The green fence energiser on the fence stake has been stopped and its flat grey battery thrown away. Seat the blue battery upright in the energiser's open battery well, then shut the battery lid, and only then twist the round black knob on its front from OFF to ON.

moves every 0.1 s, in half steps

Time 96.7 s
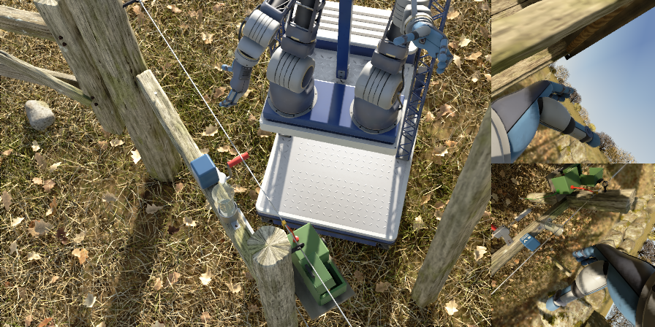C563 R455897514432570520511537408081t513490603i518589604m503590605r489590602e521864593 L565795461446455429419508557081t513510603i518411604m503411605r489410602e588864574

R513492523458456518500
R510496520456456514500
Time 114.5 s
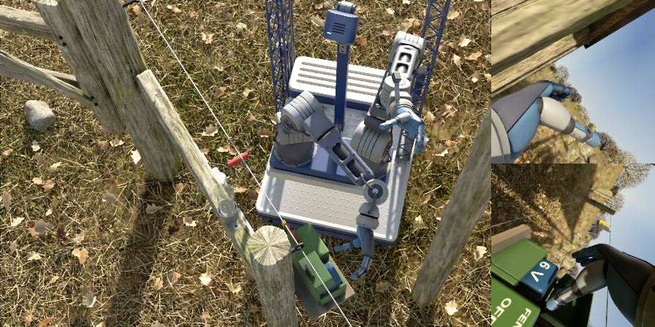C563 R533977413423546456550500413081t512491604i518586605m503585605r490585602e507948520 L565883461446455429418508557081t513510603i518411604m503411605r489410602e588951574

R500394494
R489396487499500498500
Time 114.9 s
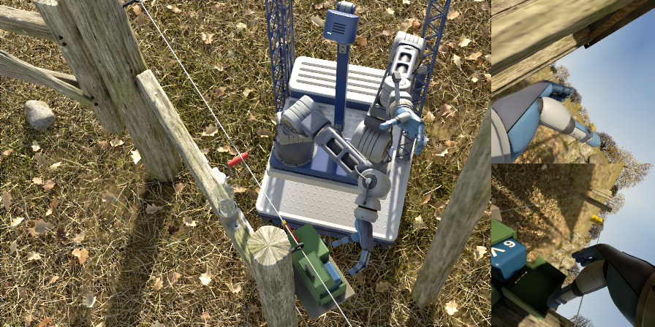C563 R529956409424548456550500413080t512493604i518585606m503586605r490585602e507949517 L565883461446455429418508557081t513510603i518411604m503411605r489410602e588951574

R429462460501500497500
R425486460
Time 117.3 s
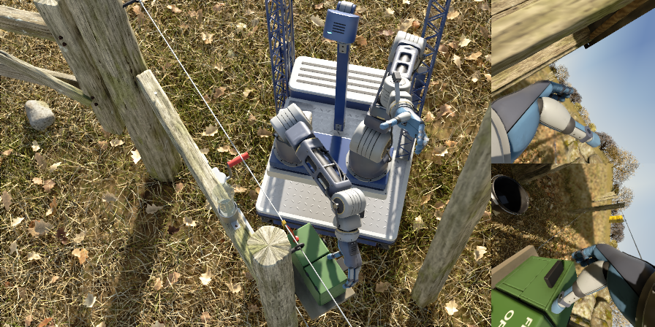C563 R529982408456586476550501413081t502490602i518585606m503586605r490585602e497951512 L565883461446455429418508557081t513510603i518411604m503411605r489410602e588951574

R490548497t512504502
R489540498t519507504
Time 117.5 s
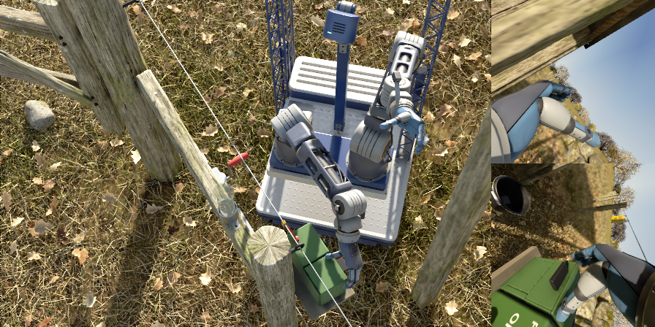C563 R529984409456586477550502413081t494486598i518585606m503586605r490585602e497952512 L565883461446455429418508557081t513510603i518411604m503411605r489410602e588951574

R488532496498500494500t526511506
R487528494t530513507
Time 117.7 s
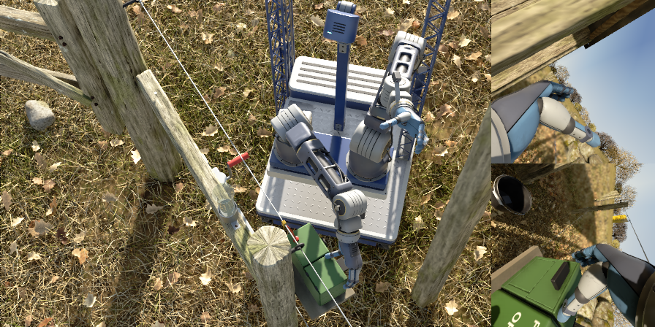C563 R529984409455586477550503413081t494487599i518585606m503586605r490585602e497952512 L565883461446455429418508557081t513510603i518411604m503411605r489410602e588951574

R487524494t533514507
R492504495t535516506
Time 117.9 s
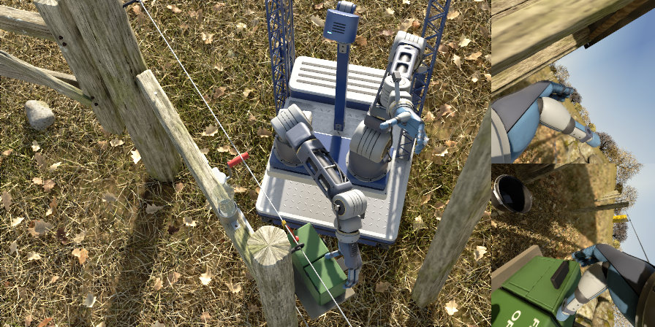C563 R529983409455586478550503413081t496488600i518585606m503586605r490585602e497952512 L565883461446455429418508557081t513510603i518411604m503411605r489410602e588951574

R497482497t538517506
R504466500t538518504
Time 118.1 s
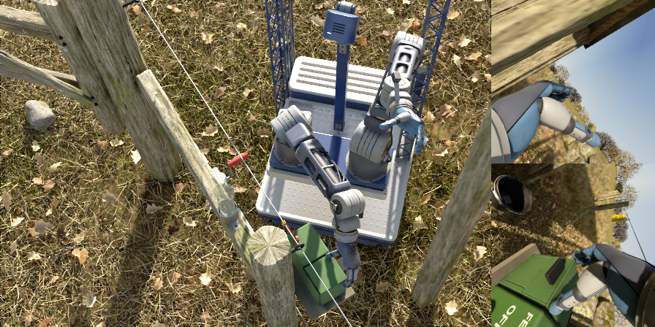C563 R528981409456587478550503413081t511489603i518585606m503586605r490585602e497952511 L565883461446455429418508557081t513510603i518411604m503411605r489410602e588951574

R510456505t532519502
R510468503t520519501
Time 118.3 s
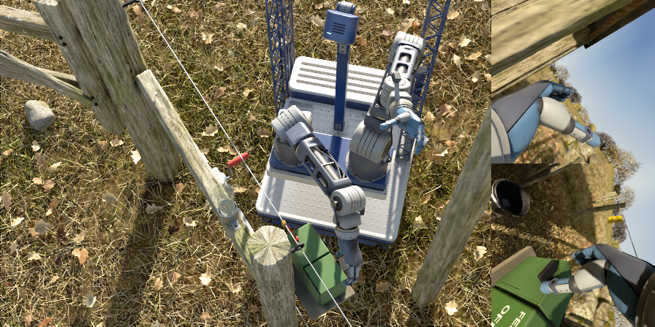C563 R529977409458587477550501414070t535503605i518585606m503586605r490585602e497952511 L565883461446455429418508557081t513510603i518411604m503411605r489410602e588952574

Rt491498501
Rt483489501
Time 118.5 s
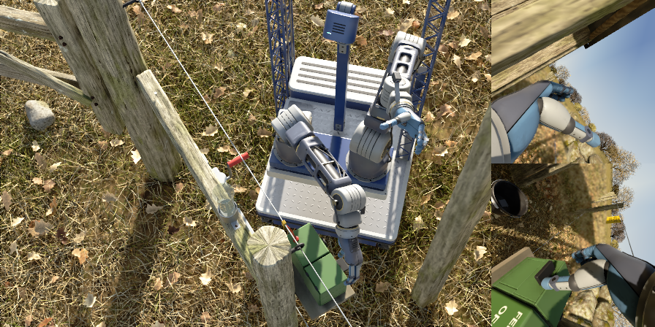C563 R529976409458587476550500413068t534505605i518585606m503586605r490585602e498952511 L565883461446455429418508557081t513510603i518411604m503411605r489410602e588951574

Rt482489500
Rt487494499
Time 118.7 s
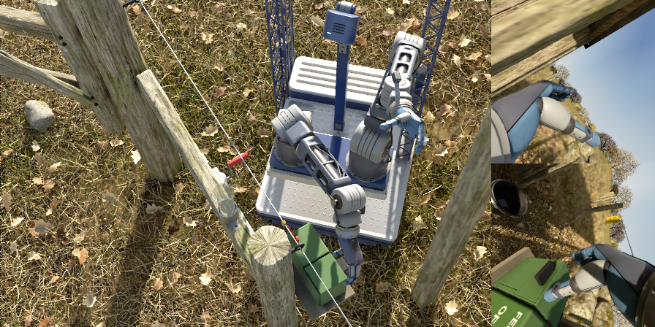C563 R529976409458587476550500413078t519495605i518585606m503586605r490585602e498952512 L565883461446455429418508557081t513510603i518411604m503411605r489410602e588951574

hold
hold
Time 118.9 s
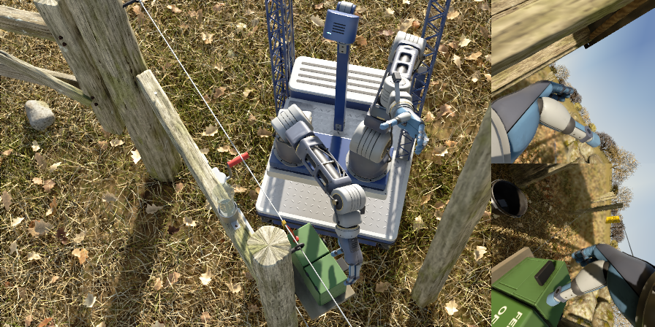C563 R529976409458587476550500413079t514494605i518585606m503586605r490585602e498952512 L565883461446455429418508557081t513510603i518411604m503411605r489410602e588951574

R498496501t498499500
hold
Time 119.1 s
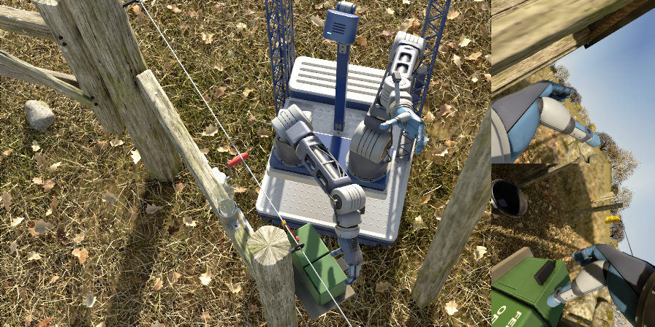C563 R529976409458587475550500413079t513493605i518585606m503586605r490585602e498952512 L565883461446455429418508557081t513510603i518411604m503411605r489410602e588951574

hold
hold
R504500511498500505500t500504500i500496500m500494500r500493500
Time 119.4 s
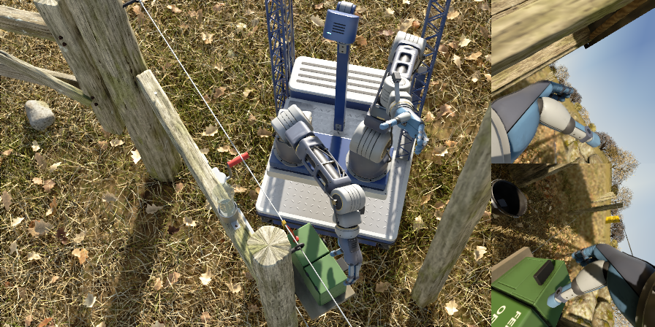C563 R529976409458587476550500413080t513493604i518585606m503586605r490585602e498952511 L565883461446455429418508557081t513510603i518411604m503411605r489410602e588951574

R508502521493500511500t500510500i500490500m500488500r500487500
R511502530489500517500i500490500m500488500r500487500
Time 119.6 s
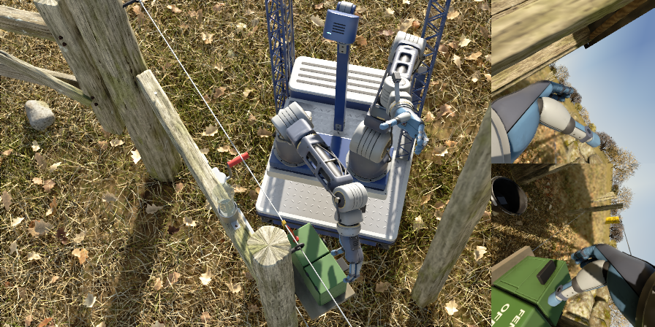C563 R530976410455585474550500413070t513497605i517580606m503580605r490578602e498951514 L565883461446455429418508557081t513510603i518411604m503411605r489410602e588951574

R515504539487500522500t500508499i500491499m500490500r500494500
R516506547485500527500t500506499i500497500m500495500r500496500
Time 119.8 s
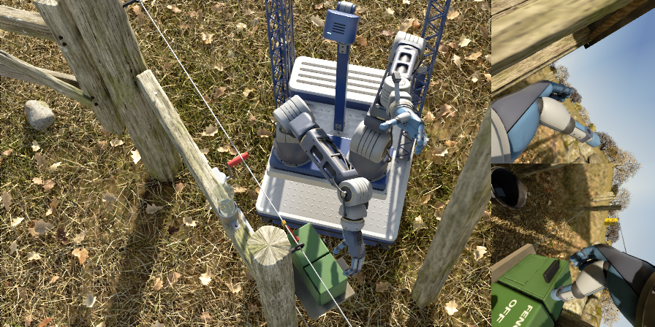C563 R531976413450582471550500413059t513503605i517575606m503574605r490572602e500948519 L565883461446455429418508557081t513510603i518411604m503411605r489410602e588951574

R516510549483500530500t500503500i500496500m500497500
R512516549489500532500t500501500i500499500m500499500
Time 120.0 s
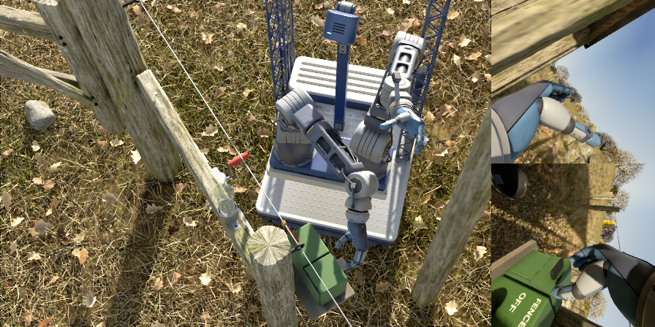C563 R532977419440572465550500413052t513507605i517572606m503570605r490570602e502946525 L565883461446455429418508557081t513510603i518411604m503411605r489410602e588951574

R509522548494498534500t500510499i500493499m500496499
R502530544498496535500t500502500i500499500m500499500
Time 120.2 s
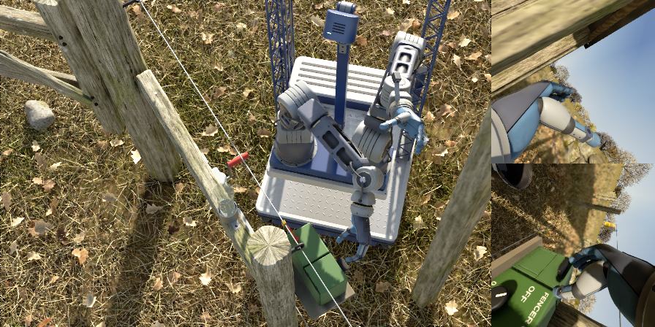C563 R533979424431563463550504414048t513509605i517569605m503569605r490570602e503945529 L565883461446455429418508557081t513510603i518411604m503411605r489410602e588951574

R498536539504494533500t501514498i500492499m500496499
R492540535510494533500t500497500i500502500m500502500
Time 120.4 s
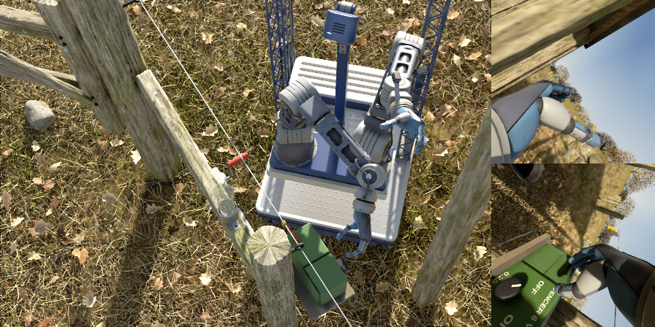C563 R533983428425554462551511415042t513513604i517567605m503568605r490570602e504944531 L565883461446455429418508557081t513510603i518411604m503411605r489410602e588951574

R489542532512494532500
R489542532514496531500
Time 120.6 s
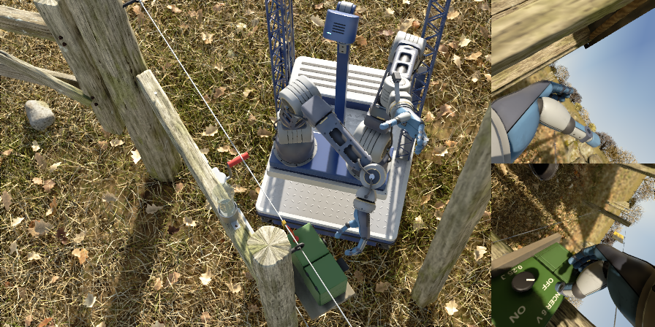C563 R531988431420546462551521417044t513512604i517568605m503569605r490570602e504944532 L565883461446455429418508557081t513510603i518411604m503411605r489410602e588951574

R489542532514496531500
R488542530512494532500
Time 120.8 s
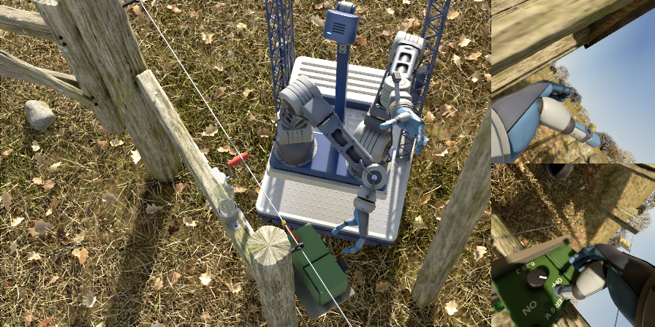C563 R530992435415538463550531419048t513509604i517569605m503570605r490570602e505944532 L565883461446455429418508557081t513510603i518411604m503411605r489410602e588951574

R485542529512494532500
R483536523512496527500
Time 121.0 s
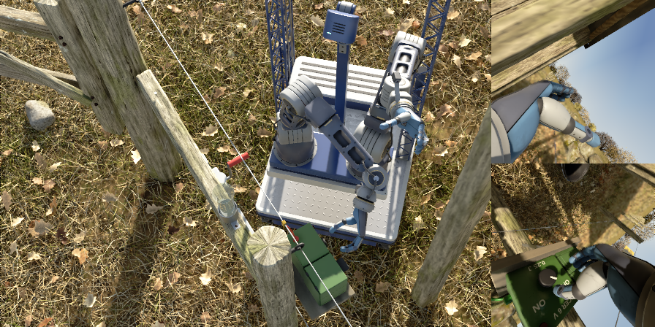C563 R528996438412530462547541422048t513509604i517569605m503570605r490570602e505944531 L565883461446455429418508557081t513510603i518411604m503411605r489410602e588951574

R478530515510498522500
R470520501506498515500
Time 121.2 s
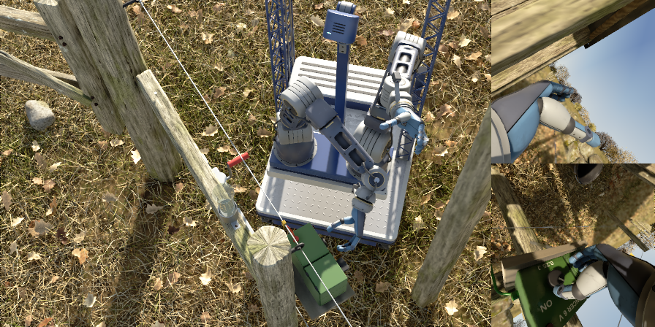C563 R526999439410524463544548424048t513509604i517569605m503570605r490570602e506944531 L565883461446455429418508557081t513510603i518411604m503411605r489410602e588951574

R464510490
R466502485501500502500
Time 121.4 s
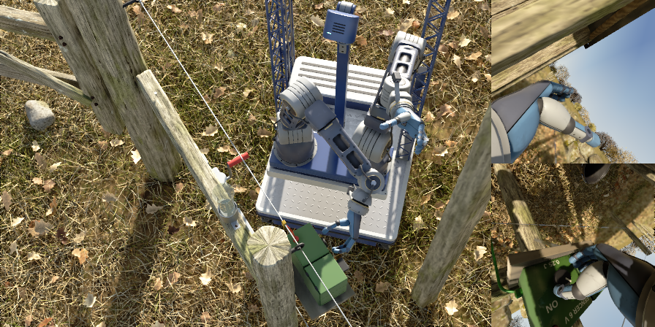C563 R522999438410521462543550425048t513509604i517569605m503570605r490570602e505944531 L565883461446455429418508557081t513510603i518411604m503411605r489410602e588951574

R472498487
R482498492
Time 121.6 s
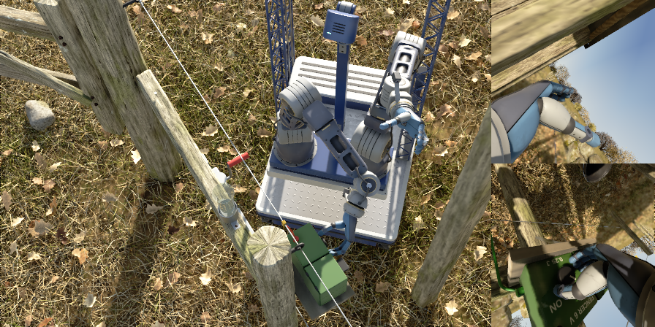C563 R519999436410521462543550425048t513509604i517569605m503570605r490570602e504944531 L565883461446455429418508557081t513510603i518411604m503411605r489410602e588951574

hold
R501498502
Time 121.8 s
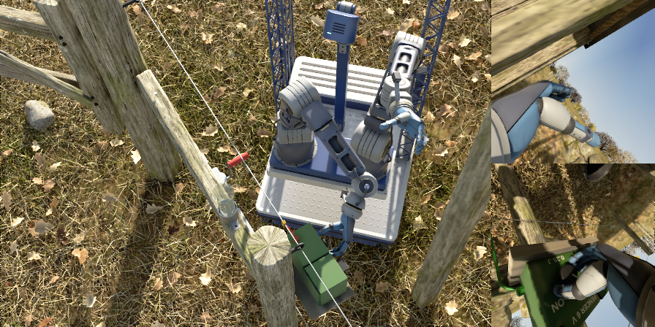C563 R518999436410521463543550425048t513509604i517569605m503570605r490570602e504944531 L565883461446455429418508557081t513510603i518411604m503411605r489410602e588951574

hold
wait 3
R503498501
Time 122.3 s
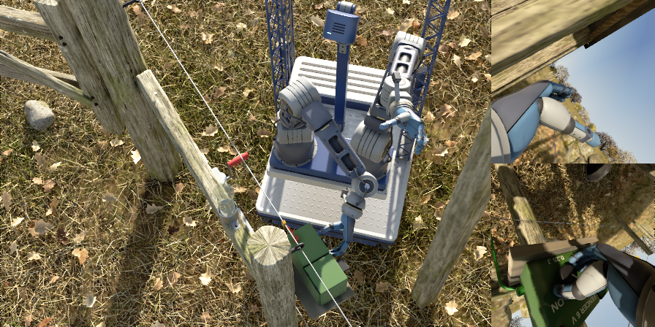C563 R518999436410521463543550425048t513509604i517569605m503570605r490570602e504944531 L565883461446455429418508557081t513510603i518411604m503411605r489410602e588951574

hold
hold
hold
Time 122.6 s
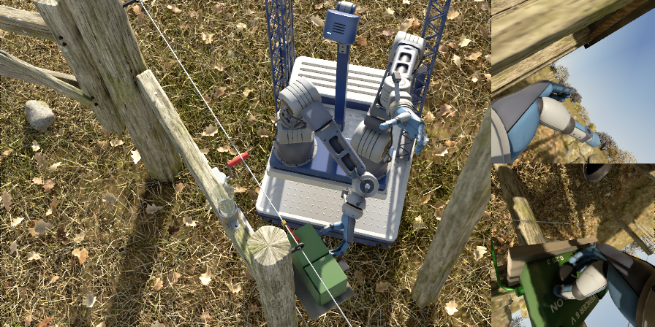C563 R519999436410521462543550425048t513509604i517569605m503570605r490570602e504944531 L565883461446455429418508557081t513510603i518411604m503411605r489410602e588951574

Rt500512500i500488500m500488500r500488500
hold
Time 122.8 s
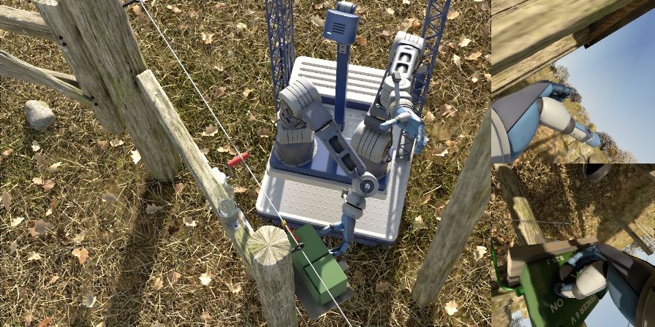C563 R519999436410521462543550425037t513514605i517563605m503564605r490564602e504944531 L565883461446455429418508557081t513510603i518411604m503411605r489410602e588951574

Rt500512500i500488500m500488500r500488500
Rt500504499i500500499m500501500r500497500
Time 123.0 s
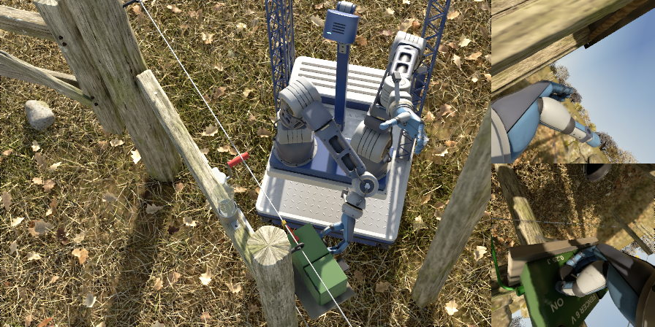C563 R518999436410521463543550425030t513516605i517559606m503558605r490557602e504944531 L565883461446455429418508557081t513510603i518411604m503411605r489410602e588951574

Rt502521494i500492497m500499498
Rt504537485i500483494m500495497
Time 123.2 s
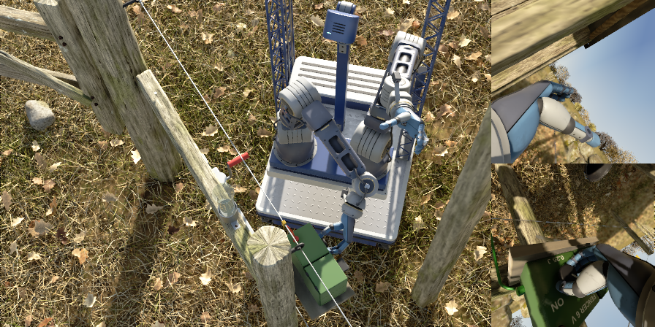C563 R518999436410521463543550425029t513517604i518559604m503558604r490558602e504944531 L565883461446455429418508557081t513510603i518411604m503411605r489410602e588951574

Rt505543479i499478492m500491496
Rt505540480i499478492
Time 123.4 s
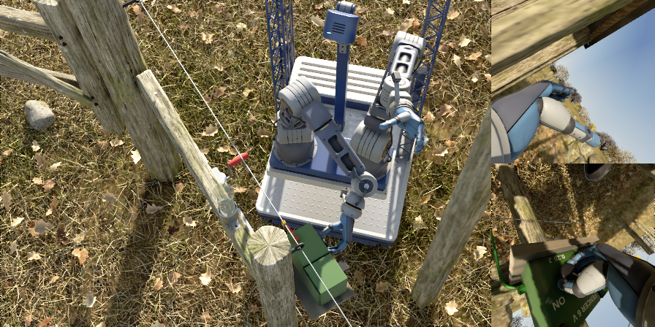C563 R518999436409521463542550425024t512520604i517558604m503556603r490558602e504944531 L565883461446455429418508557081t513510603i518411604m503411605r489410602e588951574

R507502502497498497500t506542478i499474490m501490497r500495500
R507500502491498493500
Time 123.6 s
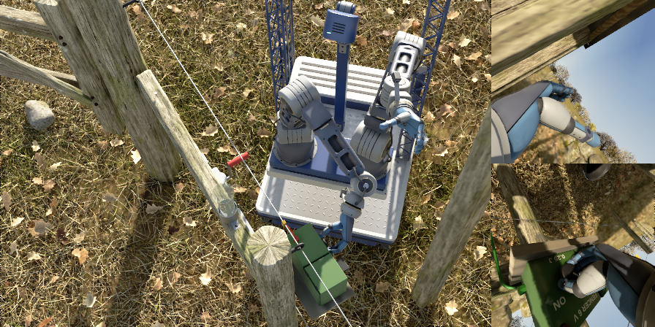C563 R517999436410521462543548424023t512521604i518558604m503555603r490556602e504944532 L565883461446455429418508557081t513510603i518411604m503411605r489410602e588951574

R506500500481498488500
R507500502470500483500i499474489r500499500
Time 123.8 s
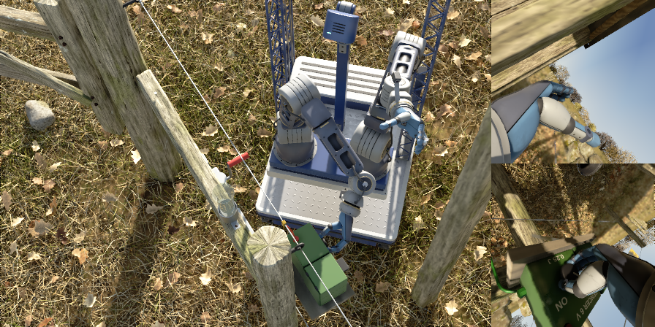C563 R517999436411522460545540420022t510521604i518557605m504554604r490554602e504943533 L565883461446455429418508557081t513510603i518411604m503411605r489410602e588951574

R507500502462500478500
R507498502456500474500
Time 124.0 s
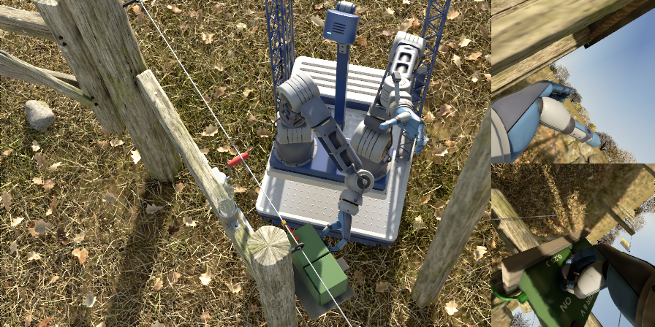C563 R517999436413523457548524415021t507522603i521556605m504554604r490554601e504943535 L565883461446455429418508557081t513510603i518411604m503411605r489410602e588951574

R507498502451498472500
R507498502448498470500t514540479
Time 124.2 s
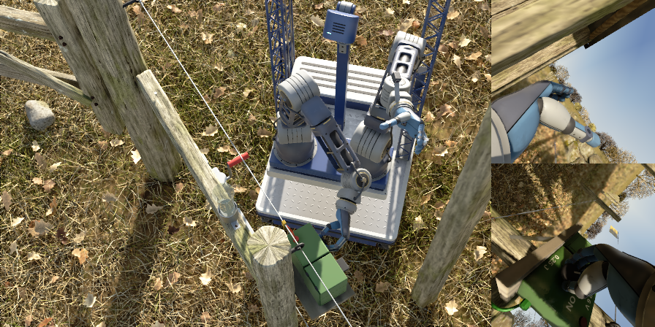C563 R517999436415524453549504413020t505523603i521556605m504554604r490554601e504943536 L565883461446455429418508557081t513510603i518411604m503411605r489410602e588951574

R509498501448498468500
R509498501448498468500t517538480i495476490
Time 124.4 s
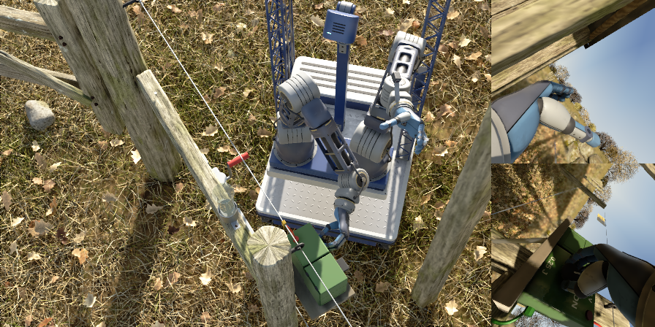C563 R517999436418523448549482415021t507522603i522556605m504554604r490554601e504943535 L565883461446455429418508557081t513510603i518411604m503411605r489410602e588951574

R508498503448498468500
R508500503448500470500
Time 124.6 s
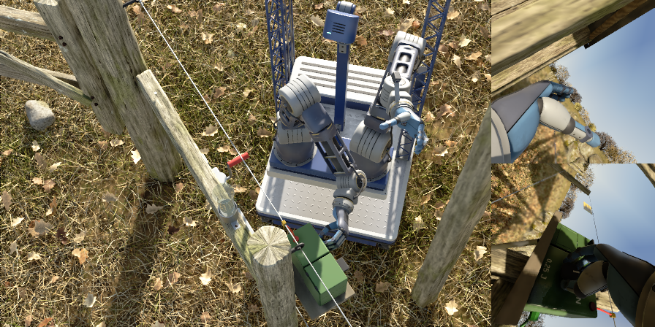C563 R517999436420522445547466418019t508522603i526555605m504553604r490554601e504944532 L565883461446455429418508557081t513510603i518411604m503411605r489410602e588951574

R510502503450500470500t515537481m500494497e502520442
R509502501450498470500t516535483
